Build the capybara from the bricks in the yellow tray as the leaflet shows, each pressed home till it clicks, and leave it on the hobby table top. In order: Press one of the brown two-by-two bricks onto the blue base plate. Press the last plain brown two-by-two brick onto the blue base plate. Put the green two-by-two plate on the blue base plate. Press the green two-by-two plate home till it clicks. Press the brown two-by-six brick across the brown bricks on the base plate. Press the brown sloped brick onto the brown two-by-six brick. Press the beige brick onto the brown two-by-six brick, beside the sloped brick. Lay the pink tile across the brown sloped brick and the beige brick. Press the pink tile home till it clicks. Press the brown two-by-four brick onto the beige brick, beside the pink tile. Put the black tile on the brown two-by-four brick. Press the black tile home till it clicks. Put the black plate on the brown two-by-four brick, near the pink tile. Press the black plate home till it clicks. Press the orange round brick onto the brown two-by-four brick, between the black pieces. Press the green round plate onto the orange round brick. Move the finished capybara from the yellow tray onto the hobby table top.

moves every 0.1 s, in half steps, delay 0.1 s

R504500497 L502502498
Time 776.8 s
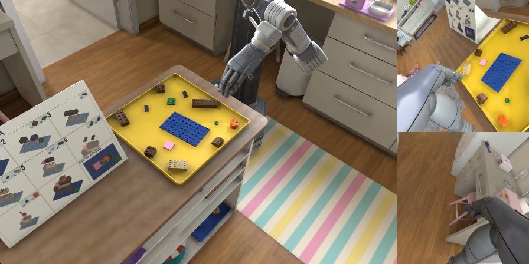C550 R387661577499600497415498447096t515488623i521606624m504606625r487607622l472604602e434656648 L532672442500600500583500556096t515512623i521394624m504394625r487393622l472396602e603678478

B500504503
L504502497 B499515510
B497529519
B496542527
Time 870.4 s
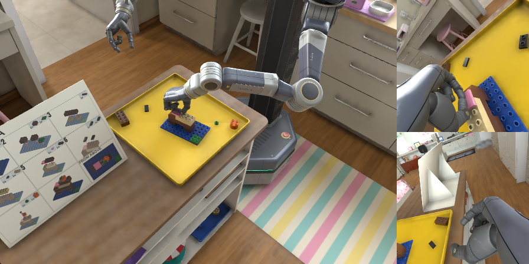C550 R431688509544557430415500447023t515520625i515573625m507544574r490541566l478539559e473625614 L483711446489598485585502448000t518460605i520450606m507456571r490460563l479460557e586677431

Li503513492m500500497r500500497l500500498
L506522497m500500497l500500498
L506514497m500500497r500499497l500500498
L506504499m500500497l500499498
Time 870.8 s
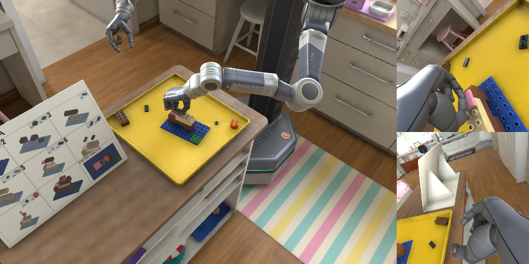C550 R431688509544557430415500447023t515520625i515573625m507544574r490541566l478539559e473625614 L483711446489598486585502448000t518460605i519450606m507456567r490460559l479460554e586677431

L506498499m500500497l500499498
L506494497m500499498r499499498
L511492494l500499499
L515496494m500499499r499499499
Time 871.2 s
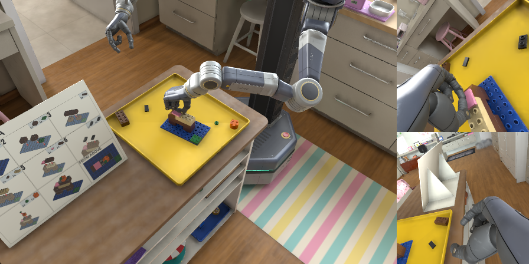C550 R431688509544557430415500447023t515520625i515573625m507544574r490541566l478539559e473625614 L484710446491598485585500448000t517459606i519450607m507455563r490458556l478458551e586677431

L511500494r500499499
L506504497
L502512500t502487492i503512492m500500499r500499499l500500499
L502520500t501492495i501507495m500499497r500499498l500499498
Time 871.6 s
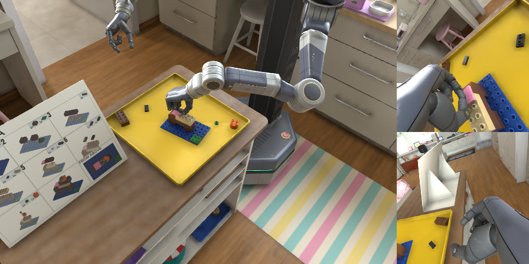C550 R431688509544557430415500447023t515520625i515573625m507544574r490541566l478539559e473625614 L485711445491598485585500448000t517460606i519450607m507455562r490457556l478458551e588677431

L502524502t501497498i501502498r500499498
L504532501t500500499i499500500m499500500r500499500l501500500
L507530503i499499501m500501504r500501503l501502502
Lm500502506r500501504l501502504
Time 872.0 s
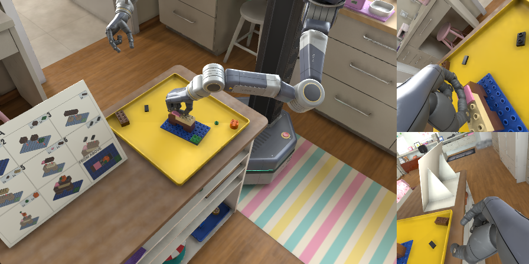C550 R432687509543557430415500447023t515520625i515573625m507544574r490541566l478539559e473625614 L485712445489598485585502448000t517461604i520450605m506455562r490457555l478458550e588679432

L504528499t500499501m500501505r500501504
Lm500501503r500501503l501501503
L506524501t501493498i501504500m500500502
L506510501t502488495i502509497e483484496
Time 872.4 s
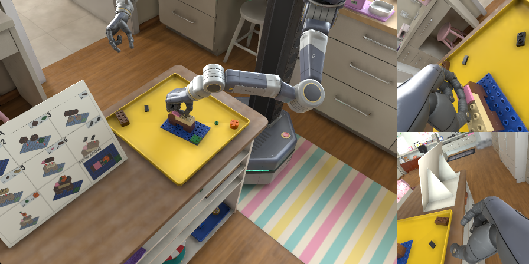C550 R431688509544557430415500447023t515520625i515573625m507544574r490541566l478539559e472625614 L484712445489598486585502448000t518461604i521450604m506456567r490458560l479460554e588679432

L508492501499500496500t502485493i501511495m500500499r500500499l500499499
L519476493503490495500t501491496i500507497m500500501r500500501l501500500
R503500495i500501501 L528466486511478494500t501500499i500496500m500501503r500500502l501501502
R503508465505502503500 L537472480515472494500t501507502i499489501m500502505r500500504l500501504
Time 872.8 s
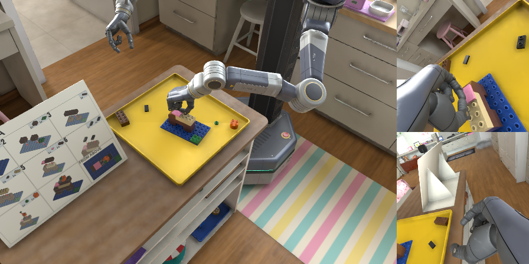C550 R431688508544557430415500447023t515520625i515573625m507544574r490541566l478539559e472625614 L488707444494599489589500455000t517460605i520449606m507456568r490459561l479460555e590676430

R502520433509502505500 L543480479515470494500t501508502m500502504
R503532411511502506500 L545486477517468493500t500506501m500500503l500500503
R502538405511502508500e450524425 L545486477519468493500i499498501m500499503r500500502l500500502
R504544404511502508500e454534422 L545486477519468495500
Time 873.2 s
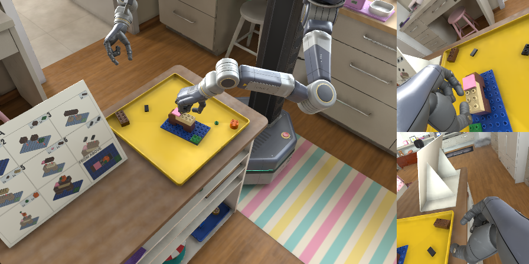C550 R431694491540564434415500448023t515520625i515574626m507544574r490541566l478539559e463626599 L497703439500600501598501478004t518467606i518439608m507457573r490458564l479460559e598677429

R502546407511502506500 L545486477518468497500
R502548407511502506500 L545488477518468497500r500501501e528498498
R502548407511502508500 L547490477518468499500e530498497
R502550409511502508500 L547490479518468501500
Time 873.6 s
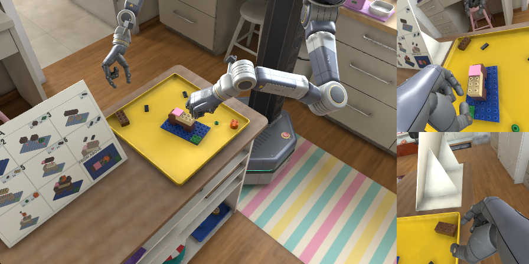C550 R431705470536571440414500449023t515520625i515574626m507544574r490541566l478539559e456628576 L507700435499599515600501503004t517467606i518439608m507457574r490459566l478460559e608679430

R503548415509502507500 L547488479520468501500
R504544431507502505500 L547488479518468501500
R503538451507502505500e503518437 L547490479519468503500
R502522475e503508467 L547490479519468505500
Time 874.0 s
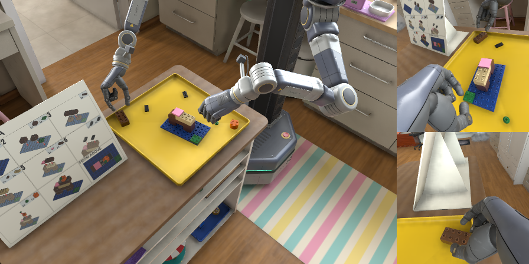C550 R431715455533576444414500449023t515520625i515574626m507544574r490541566l478539559e456631555 L516697431491595528596501528004t517467606i518439608m507457574r490459566l478460559e618683433

L547490479517468506500
L548492481517468507500
L549492478515468508500
L549492478516468510500
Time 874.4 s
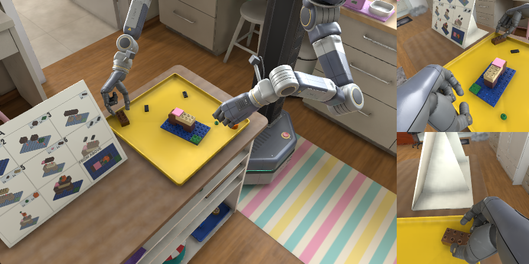C550 R431716454532576444414500450023t515520625i515574626m507544574r490541566l478539559e456631554 L525694427479591536588501548004t517467606i518439608m507457574r490459566l478460559e625688438

L549492478516468510500e530516526
L549492478516468510500e528514526
L550492480514468512500e523520533
L550494480512468514500e520524537
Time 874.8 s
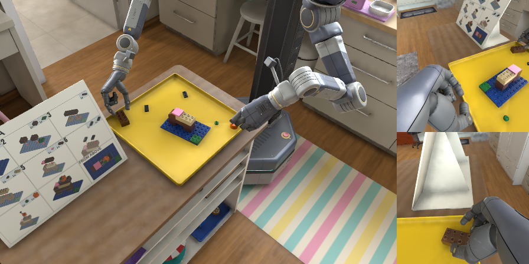C550 R431716454532576444414500450023t515520625i515574626m507544574r490541566l478539559e456631554 L535692423462584539573501569004t517467606i518439608m507457574r490459566l478460559e633693447

L550494482512470514500e516524540
L548494483512470514500
L548494481510468515500
L550494482510468515500
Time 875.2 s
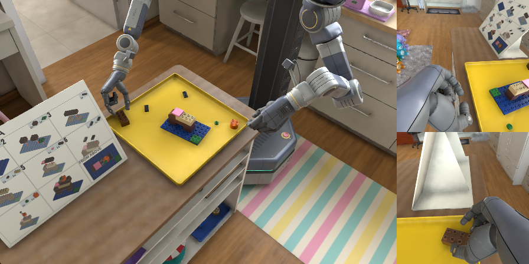C550 R431716454532576444414500450023t515520625i515574626m507544574r490541566l478539559e456631554 L545689418442574534551501586004t517467606i518439608m507457574r490459566l478460559e638702462

L550496482509468517500
L550498482507468517500
L548498483507468517500
L546500485507468517500
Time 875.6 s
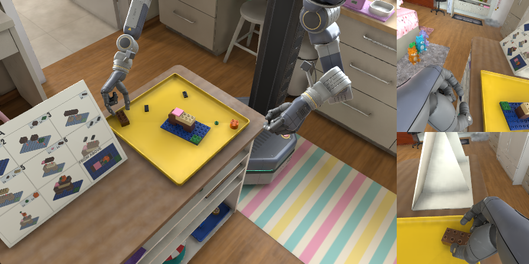C550 R431716454532576444414500450023t515520625i515574626m507544574r490541566l478539559e456631554 L555687414426564521528501596004t517467606i518439608m507457574r490459566l478460559e635710476

L544504485504472516500e453532552
L529504492502484510500
L510504497500494502500
hold
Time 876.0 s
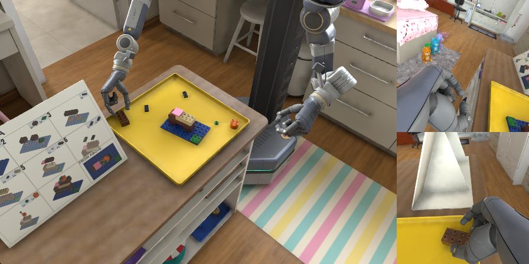C550 R431716454532576444414500450023t515520625i515574626m507544574r490541566l478539559e456631554 L561687412419557511514501599004t517467606i518439608m507457574r490459566l478460559e628715484

hold
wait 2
L504504501
L504506501
hold
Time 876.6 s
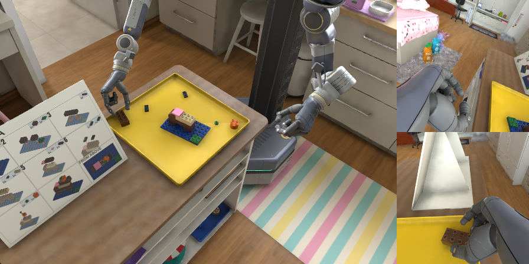C550 R431716454532576444414500450023t515520625i515574626m507544574r490541566l478539559e456631554 L561687412419558511514501599004t517467606i518439608m507457574r490459566l478460559e628715484

L502504500
hold
hold
R506492497507514503500
R506484499511524508500
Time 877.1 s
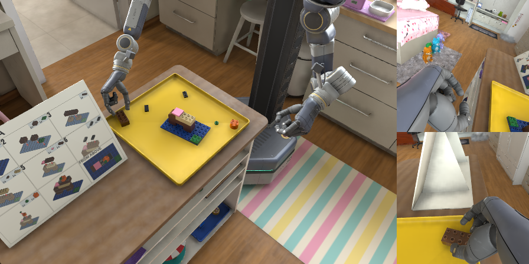C550 R431716454529578444411500453023t515520625i515574626m507544574r490541566l478539559e457628552 L560687412419558511514501599004t517467606i518439608m507457574r490459566l478460559e628715484

R506486499509516507500
hold
hold
hold
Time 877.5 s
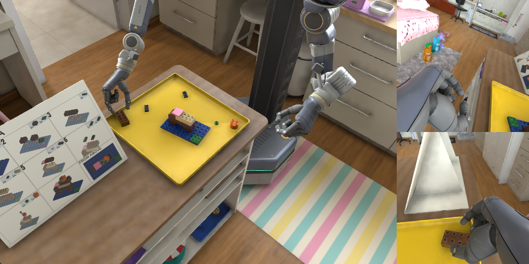C550 R431714454523581446408499460023t515520625i515574626m507544574r490541566l478539559e460623548 L560688412419558511514501599004t517467606i518439608m507457574r490459566l478460559e628715484

hold
hold
hold
Re489516522
Re484526531
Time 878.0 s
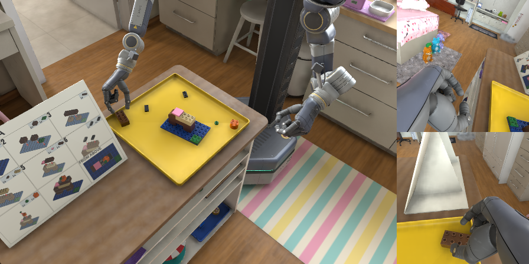C550 R431714454523581446409499460023t515520625i515574626m507544574r490541566l478539559e459624549 L560687412419558511514501599004t517467606i518439608m507457574r490459566l478460559e628715484

hold
Re488524528
Re485534535
Re487536534
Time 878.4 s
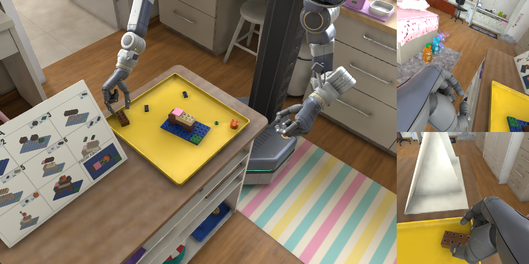C550 R431714454523581446408500460023t515520625i515574626m507544574r490541566l478539559e456630554 L560687412419558511514501599004t517467606i518439608m507457574r490459566l478460559e628715484

R504502499e488544538
R506502499e488554542
Re492556540
Re496564541 Le505500491
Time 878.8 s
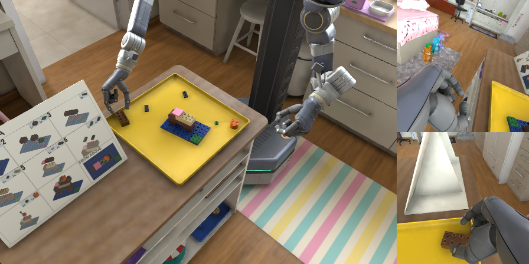C550 R431714454523581446408500460023t515520625i515574626m507544574r490541566l478539559e454638560 L560687412419558511514501599004t517467606i518439608m507457574r490459566l478460559e628715484

Re500572540
Re505578536
Re513586530
Re520588523
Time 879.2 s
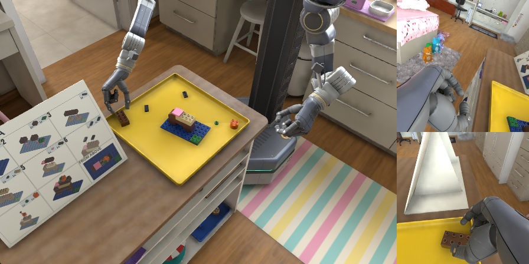C550 R431714454524581446409500460023t515520625i515574626m507544574r490541566l478539559e455659568 L560687412419558511514501599004t517467606i518439608m507457574r490459566l478460559e628715484

Re525586516
Re530586510
R504500499e535582503
Re530560499
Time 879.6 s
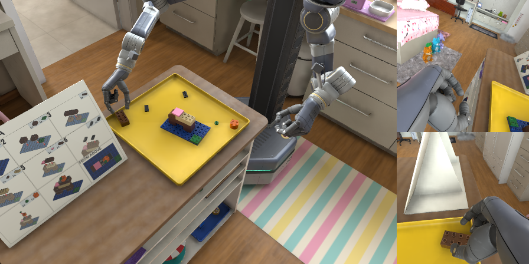C550 R431714454524581446409500460023t515520625i515574626m507544574r490541566l478539559e462678568 L560688412419558511514501599004t517467606i518439608m507457574r490459566l478460559e628715484

hold
hold
hold
R502510500493490497500
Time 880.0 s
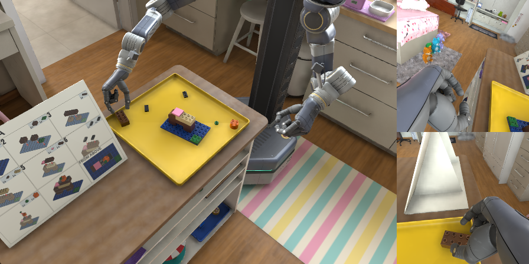C550 R431714454523581446409499460023t515520625i515574626m507544574r490541566l478539559e463681568 L560687412419558511514501599004t517467606i518439608m507457574r490459566l478460559e628715484

R498516500489480494500
R496512503491484495500
hold
hold
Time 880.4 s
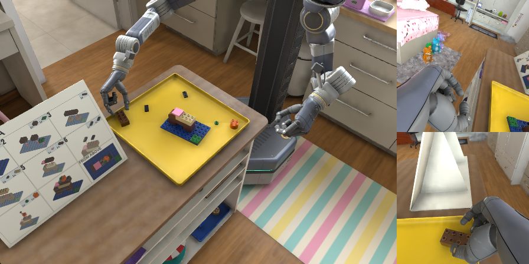C550 R430716454532577444413500450023t515520625i515574626m507544574r490541566l478539559e464681569 L560687412419558511514501599004t517467606i518439608m507457574r490459566l478460559e628715484

hold
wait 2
R506518499
R508536499
R506534499
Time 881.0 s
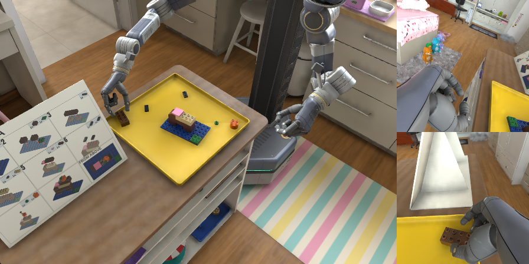C550 R431720454532577444413500450023t515520625i515574626m507544574r490541566l478539559e465683569 L560687412419558511514501599004t517467606i518439608m507457574r490459566l478460559e628715484

R504522499
R504510499
hold
hold
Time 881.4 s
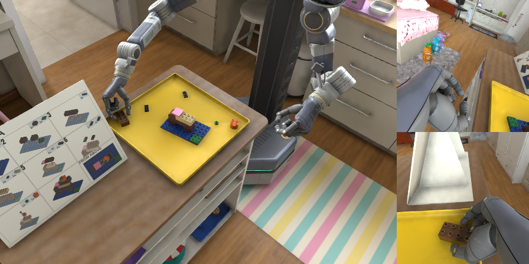C550 R431723454532577444413500450023t515520625i515574626m507544574r490541566l478539559e466685568 L560687412419558511514501599004t517467606i518439608m507457574r490459566l478460559e628715484

Rt500505500i500494500
Rt500506500i500493500
Rt500506499i500493499
Rt500505499i500492499
Rt500505499
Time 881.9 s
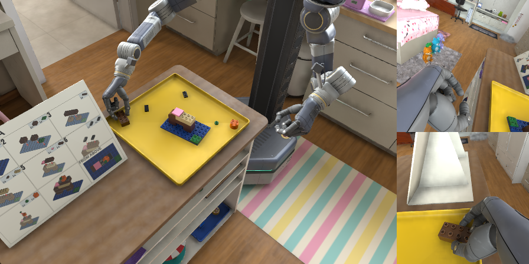C550 R431723454532577444413500450016t515525625i515569626m507544574r490541566l478539559e466685568 L560687412419558511514501599004t517467606i518439608m507457574r490459566l478460559e628715484

Rt501512497i502486496m500500498r500500498l501500498
Rt502520494i503480493m500500497r500500497
Rt502521494i503480493m500500497l501501497
R504496499t502522494m500500497r500500497
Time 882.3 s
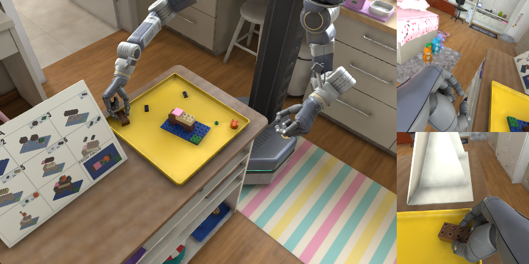C550 R431723454532577444413500450014t515525624i515566625m507544572r490541564l479539557e466685568 L560687412419558511514501599004t517467606i518439608m507457574r490459566l478460559e628715484

R508468499500498500500m500500497r500500497l500500498e489484510
R518440497500496500500m500500497l500500498e484472513
R547434491500490500500m500500497r500500497l500500498e486476512
R578442484500482500500e491484507
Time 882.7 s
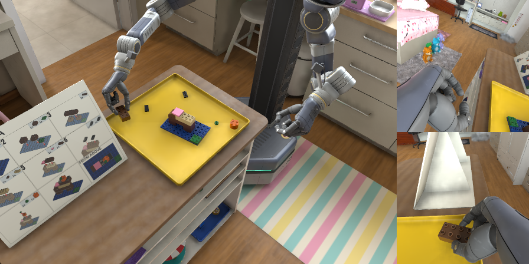C550 R433714453533576445414500448014t515525624i515566625m507544568r490540561l479540555e464682569 L560687412419558511514501599004t517467606i518439608m507457574r490459566l478460559e628715484

R594454480500478500500m500500497r500501497l500501498e494488503
R600462479500476500500e496490499
R604470478500476500500m500500497l500501498e497494492
R604474476500476500500m500501498r499501498e496494488
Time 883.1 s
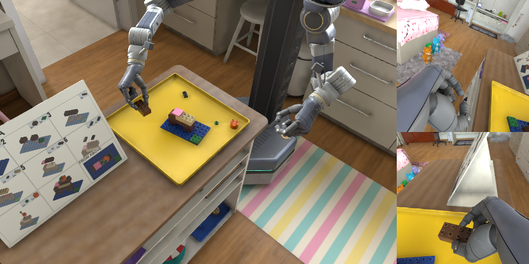C550 R454704449542576451424500435014t515525624i515566625m507544565r491541557l479541552e462678568 L560687412419558511514501599004t517467606i518439608m507457574r490459566l478460559e628715484

R604480476500476500500
R604486476500474500500
R604494478500474500500
R598502479500478500500e503500479
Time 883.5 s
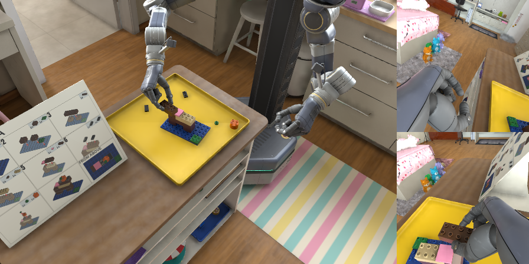C550 R476700445550577460438499422015t515525624i515566625m507545563r490542556l478541551e462677563 L560687412419558511514501599004t517467606i518439608m507457574r490459566l478460559e628715484

R578516484500482500500e504504487
R553526488500486500500e505512495
R529522494
hold
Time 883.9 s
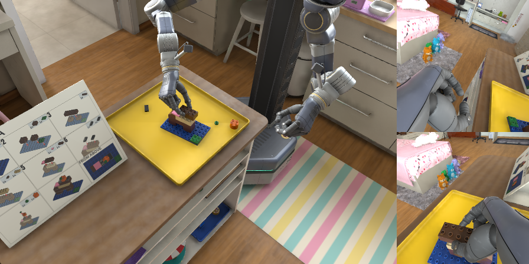C550 R491704442555577466448500415015t515525624i515566625m507545563r490542556l478541551e463679557 L560688412419558511514501599004t517467606i518439608m507457574r490459566l478460559e628715484

hold
hold
R502506500
R504512497500498500500
R504512497
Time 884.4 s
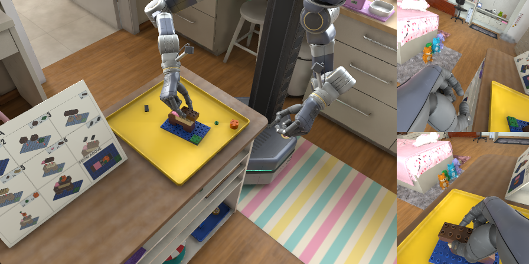C550 R492705442555577466448500415015t515525624i515566625m507545563r490542556l478541551e463679556 L560687412419558511514501599004t517467606i518439608m507457574r490459566l478460559e628715484

R504508497
R502510500
R502514500
R502514502t501521494r500501500l500501500
